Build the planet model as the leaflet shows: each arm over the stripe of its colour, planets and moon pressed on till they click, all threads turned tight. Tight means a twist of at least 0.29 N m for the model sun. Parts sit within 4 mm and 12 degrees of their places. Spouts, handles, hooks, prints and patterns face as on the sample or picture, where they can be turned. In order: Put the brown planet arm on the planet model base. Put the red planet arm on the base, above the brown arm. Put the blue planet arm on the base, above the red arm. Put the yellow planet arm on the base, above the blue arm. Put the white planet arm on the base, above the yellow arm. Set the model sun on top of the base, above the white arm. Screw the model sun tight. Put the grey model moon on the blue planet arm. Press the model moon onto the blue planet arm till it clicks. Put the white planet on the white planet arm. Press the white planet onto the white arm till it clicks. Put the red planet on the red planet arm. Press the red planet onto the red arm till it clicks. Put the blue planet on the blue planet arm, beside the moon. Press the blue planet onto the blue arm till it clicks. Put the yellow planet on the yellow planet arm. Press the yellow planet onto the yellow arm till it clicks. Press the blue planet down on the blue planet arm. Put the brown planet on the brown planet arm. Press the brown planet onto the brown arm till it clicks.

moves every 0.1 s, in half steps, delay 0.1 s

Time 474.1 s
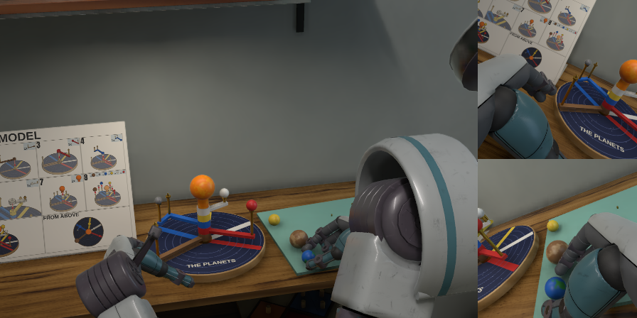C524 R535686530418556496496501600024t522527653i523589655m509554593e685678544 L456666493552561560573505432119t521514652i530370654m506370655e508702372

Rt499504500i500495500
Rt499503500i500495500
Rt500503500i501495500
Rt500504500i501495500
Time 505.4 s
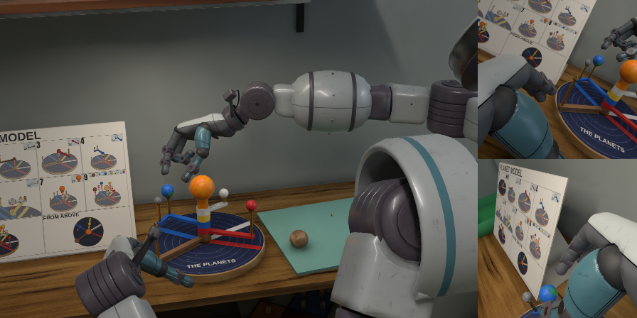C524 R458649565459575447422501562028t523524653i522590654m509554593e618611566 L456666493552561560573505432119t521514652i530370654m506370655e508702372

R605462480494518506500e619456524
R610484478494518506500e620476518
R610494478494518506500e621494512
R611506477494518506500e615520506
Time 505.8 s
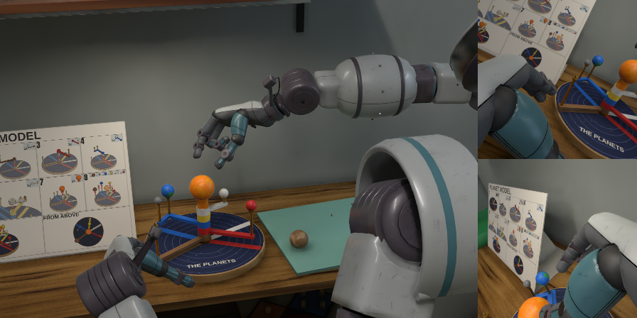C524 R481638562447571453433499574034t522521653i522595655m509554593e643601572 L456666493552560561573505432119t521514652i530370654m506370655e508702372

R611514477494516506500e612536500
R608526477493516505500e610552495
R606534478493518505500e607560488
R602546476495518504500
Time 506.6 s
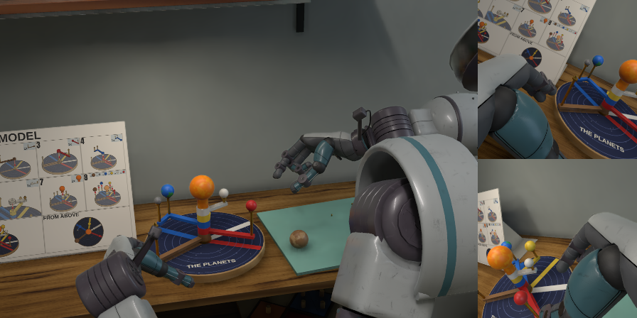C524 R525651552429562466456499590034t522521653i522595654m509554593e688625567 L456666493552560560573505432119t521514652i530370654m506370655e508702372

R552600485494518506500e551606453
R526602489495516504500e527604455
R505596491496514503500e504594463
R497560496499508502500e497558476
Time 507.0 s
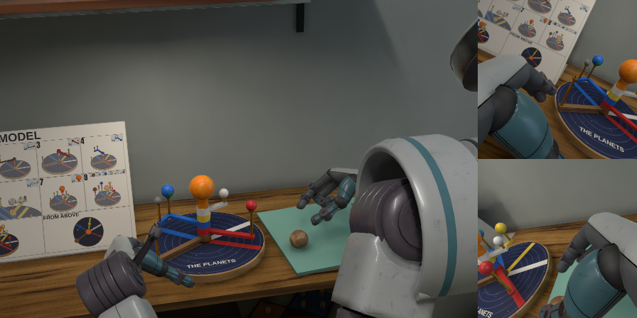C524 R536671549423557473468501595034t522521653i522595654m509554593e699646557 L456666493552561560573505432119t521514652i530370654m506370655e508702372

Re499522490
hold
hold
R489516496
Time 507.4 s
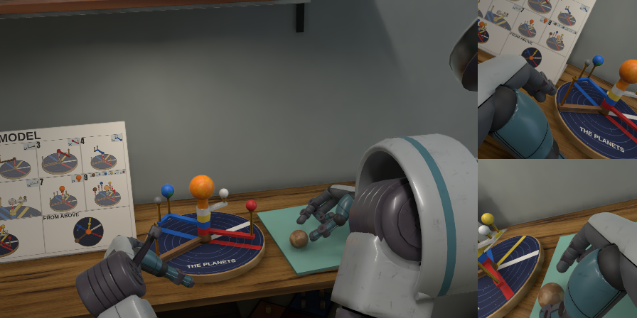C524 R535678549421557476471501596034t522521653i522595654m509554593e699654554 L456666493552561560573505432119t521514652i530370654m506370655e508702372

R478530495
R476532494e476526498
R481526494e480518498
R489514496e488512498
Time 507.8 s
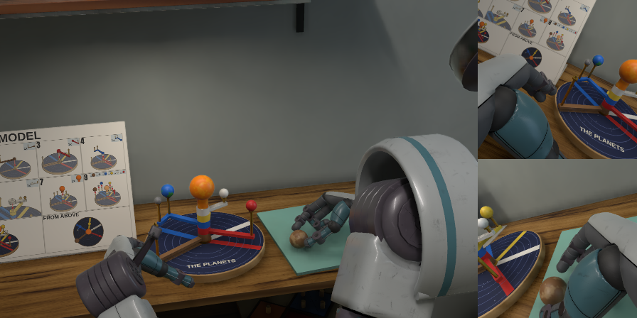C524 R532682548421557476471501596034t522521653i522595654m509554593e696658554 L456666493552561560573505432119t521514652i530370654m506370655e508702372

Re496504500
hold
hold
R500500500t500503500i500499500
Rt499506500i500496500
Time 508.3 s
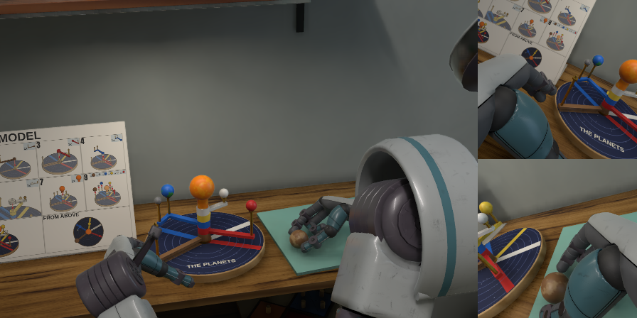C524 R530685547421557476471501596034t522521653i522595654m509554593e694659553 L456666493552561560573505432119t521514652i530370654m506370655e508702372

R502500501
Rt500504500i500495500
Rt500504500i500496500
Ri500496500
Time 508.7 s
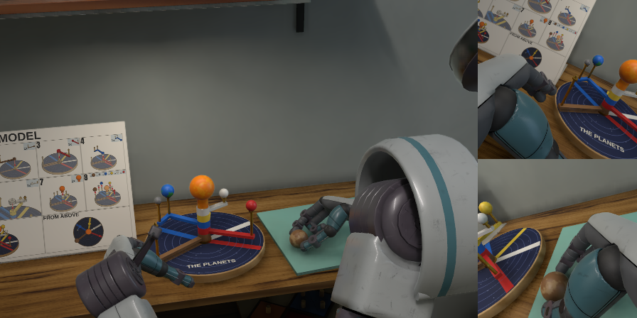C524 R531685547421557476471501596025t521527653i522590655m509554593e694659553 L456666493552561560573505432119t521514652i530370654m506370655e508702372

Rt500504500i500496500
Rt500501500i500498500m500500499
Rt501504499i501495499m500500497
Rt501508498i501491498m500499496
Rm500500496
Rt500510499i501491499m500500496
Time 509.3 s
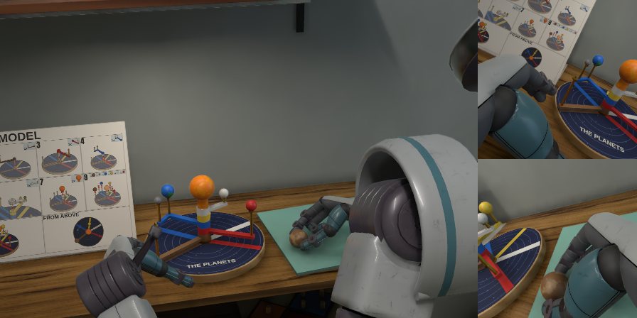C524 R531685547421557476471501596022t521528653i522588654m509554590e694659553 L456666493552561560573505432119t521514652i530370654m506370655e508702372

Rm500500496
Rm500500496
Rt501509498m500500496
hold
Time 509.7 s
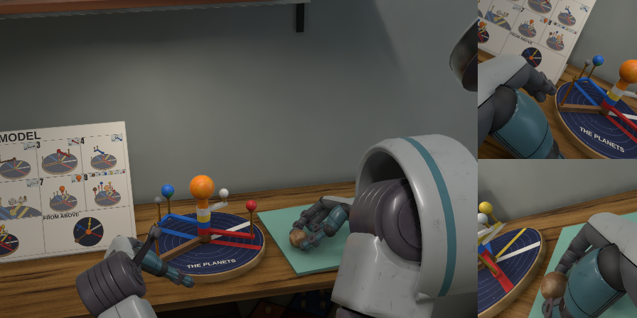C524 R531685547421557476471501596021t521529654i522588655m509554585e694659553 L456666493552561560573505432119t521514652i530370654m506370655e508702372

Rm500500496
hold
R500498500
R498496499m500502498
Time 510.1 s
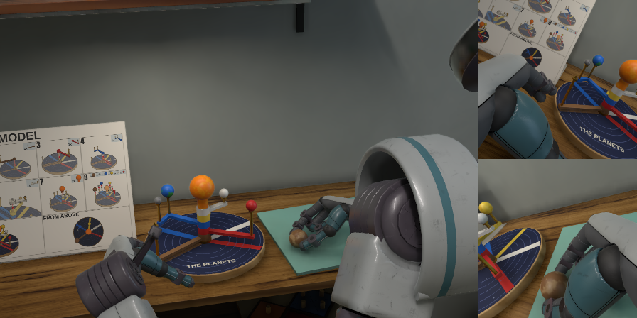C524 R531685547421557476471501596022t521529653i522588655m509554580e694659553 L456666493552561560573505432119t521514652i530370654m506370655e508702372

R498490499
R500486500
hold
hold
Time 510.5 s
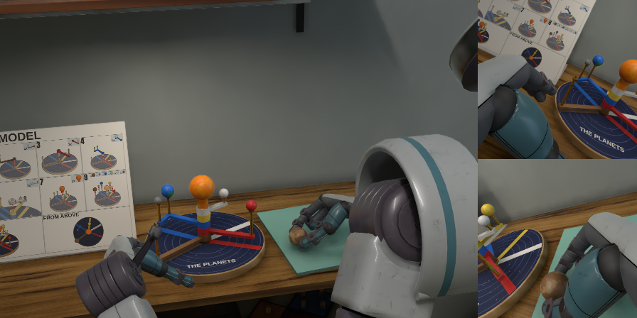C524 R530683547421557476471501596023t521529653i522588655m509556579e694658554 L456666493552561560573505432119t521514652i530370654m506370655e508702372

hold
R501476498500502500500e498484508
R499450497e493470517
R489422496500504500500e477460526
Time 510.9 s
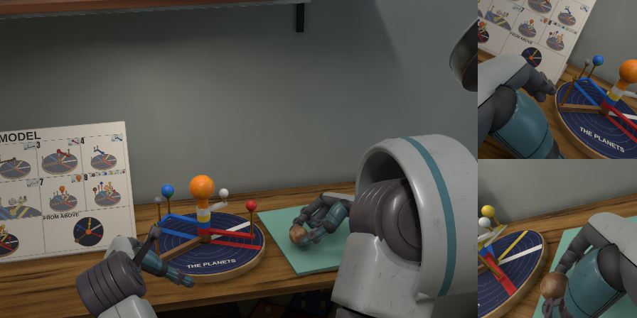C524 R531681547421557476472501596023t521529653i522588655m509556578e694657555 L456666493552561560573505432119t521514652i530370654m506370655e508702372

R474410493500506500500e457458533
R457404488500506500500e433458539
R442412482500506500500e415464538
R429422479500506500500e398468533
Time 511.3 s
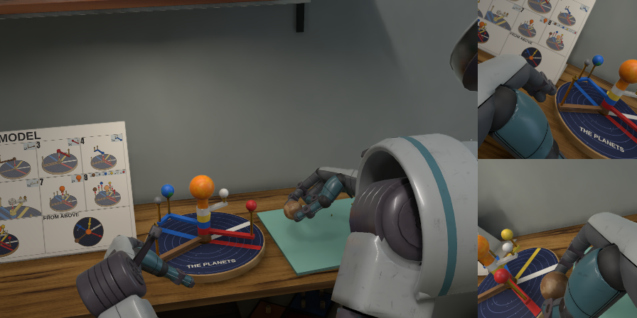C524 R527665546420556479475501597023t521529653i522588655m509556578e685649561 L456666493552561560573505432119t521514652i530370654m506370655e508702372

R419434478500506500500e387472527
R412446474500506500500e377478519
R405456473500506500500e373482510
R402468471500506500500e374486501
